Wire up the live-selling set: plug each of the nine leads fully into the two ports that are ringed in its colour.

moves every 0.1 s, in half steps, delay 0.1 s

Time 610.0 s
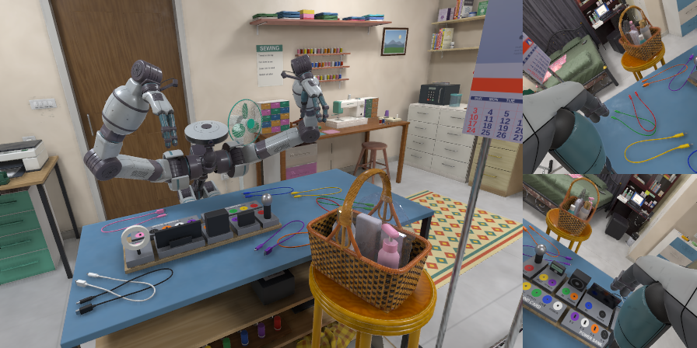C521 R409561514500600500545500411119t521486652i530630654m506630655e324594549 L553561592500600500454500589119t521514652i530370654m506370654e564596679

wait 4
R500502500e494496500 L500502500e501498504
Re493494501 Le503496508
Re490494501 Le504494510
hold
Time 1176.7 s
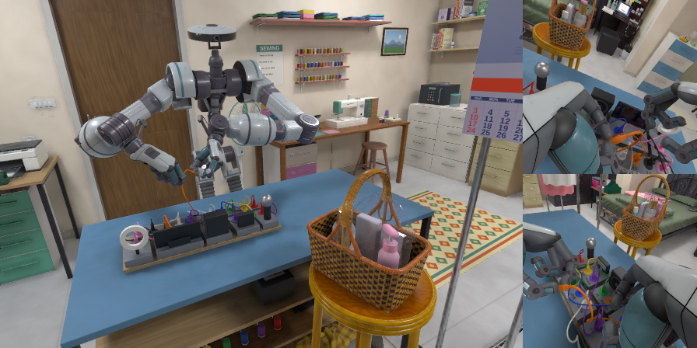C521 R415597491512592538586509450010t524537633i526580635m508555592e312573563 L432599512435561454430478568000t524455634i528431636m509444578e548578606

R515470527540546480500
R520476534531538483500
R530486544518522490500
R532496544508508494500
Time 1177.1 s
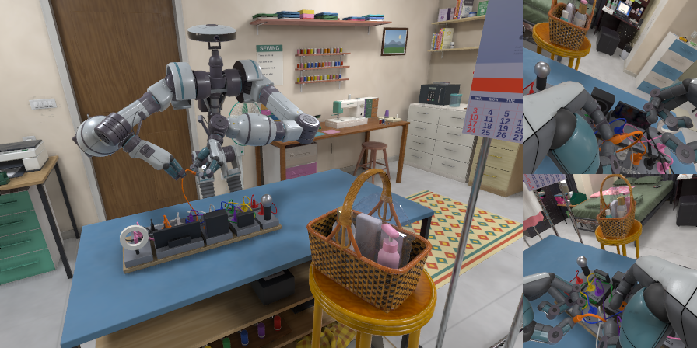C521 R419590497536576554569516430010t524537633i526580635m508555592e307573568 L432599512435561454430478568000t524455634i528431636m509444578e548578606

R527510533503502497500 Lt501496498
R516514518
hold
hold
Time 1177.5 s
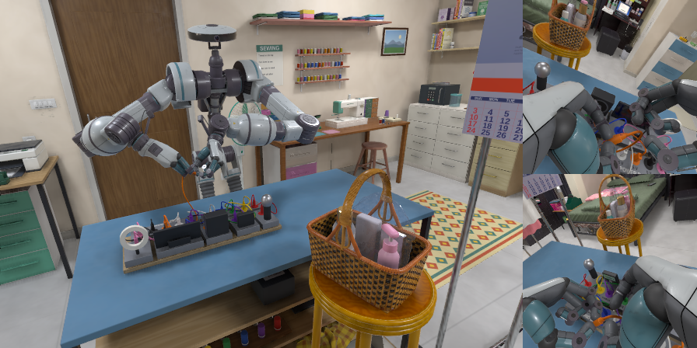C521 R425590504540574555567517428010t524537633i526580635m508555592e305574571 L432599512435561454430478568000t525455633i528431635m509444578e548578606

hold
hold
R506506503504498499500
R510512504510496499500
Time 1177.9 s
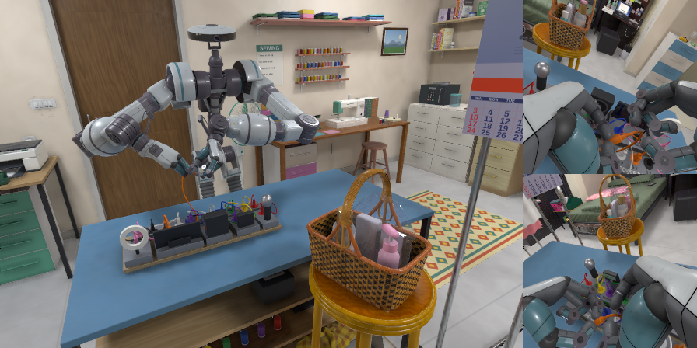C521 R425591505540573555567517428010t524537633i526580635m508555592e305574571 L432599512435561454430478568000t525455633i528431635m509444578e548578606

R511516509510496499500
R508514509507498499500
R507512510
R506510508
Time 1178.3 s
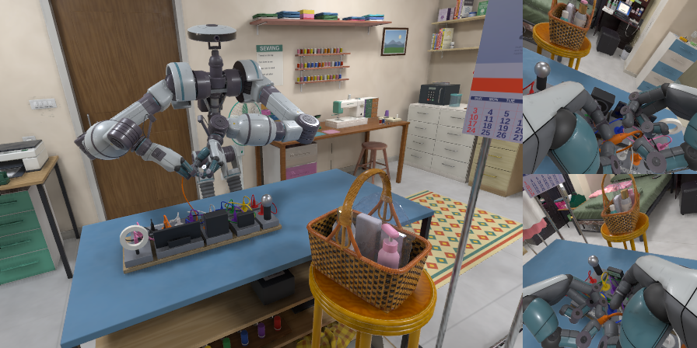C521 R427593506540570560569520430010t524537633i526580635m508554592e307577570 L432599512435561454430478568000t525455633i528431635m509444578e548578606

hold
Rm501500501
hold
hold
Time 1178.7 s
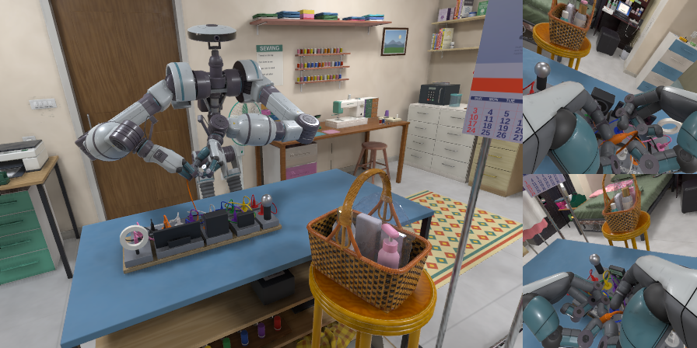C521 R427594507540569560569521431009t524537633i526579635m509554593e307577571 L432599512435561454430478568000t525455633i528431635m509444578e548578606

Rt500502500i500497500
Rt500504500i501495500
Ri501495500
Rt500503500i501495500
Rt500503500i500495500
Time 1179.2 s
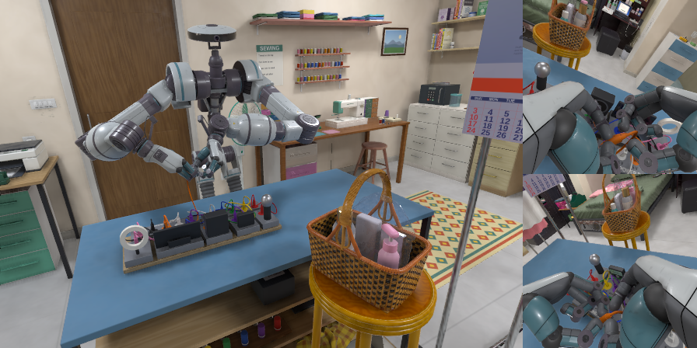C521 R427594507540569560569521431004t524540633i527575635m509554593e307577571 L432599512435561454430478568000t525455633i528431635m509444578e548578606

Ri500495500
Rt500503500i500495500
Rt500504500i501495500
Rt500504500i500499500
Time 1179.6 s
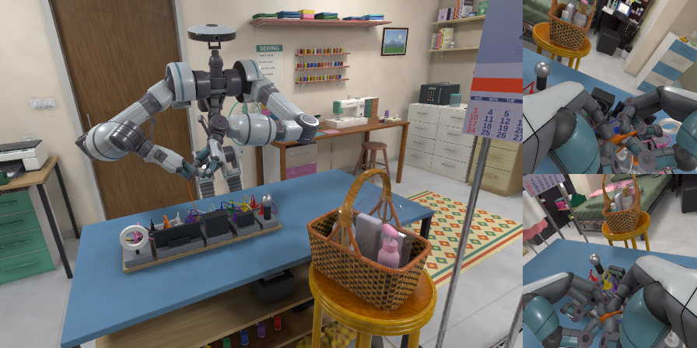C521 R427594507540569560569521431000t524543633i527570636m509554593e307577571 L432599512435561454430478568000t525455633i528431635m509444578e548578606

Rt500504500i500501500
Rt500504500
Rt500504500
Rt500505500
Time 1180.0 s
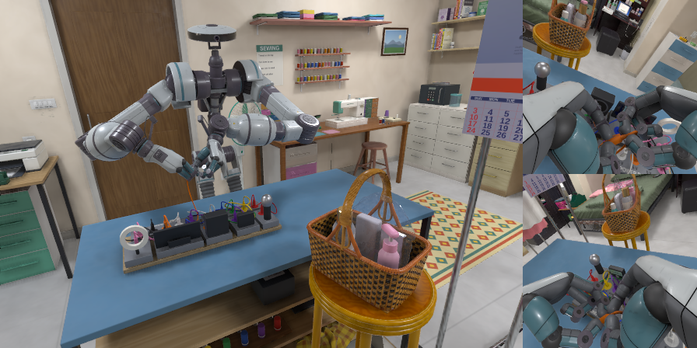C521 R427594507540569560569521431000t524547633i527570636m509554593e307577571 L432599512435561454430478568000t525455633i528431635m509444578e548578606

hold
Rt500501499i500498499
Rt501503498i501495498m499500498
Ri501494497m500499496
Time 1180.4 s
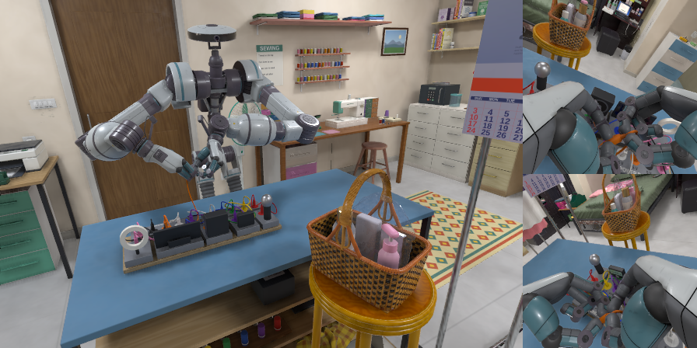C521 R427594507540569560569521431000t524549634i527571636m509555593e307577571 L432599512435561454430478568000t525455633i528431635m509444578e548578606

hold
Rm500500496
Rm500500496
hold
